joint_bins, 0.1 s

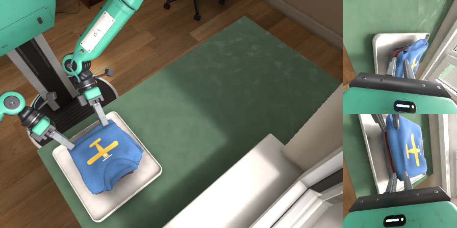R joints 80 46 -106 131 -160 67 11, 538 -119 66, 70 23 -67, 70 -5 71, 19. L joints 105 17 -129 123 30 -63 35, 544 13 66, 68 -21 -70, 71 -5 70, 21. Torso joints 570. Base. Camera 1025 -91 846, -38 32 -87, 69 73 -3

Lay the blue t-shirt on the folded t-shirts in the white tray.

129 127 128 129 132 130 127 43 128 129 129 130 131 129 128 47 128 128 128 128
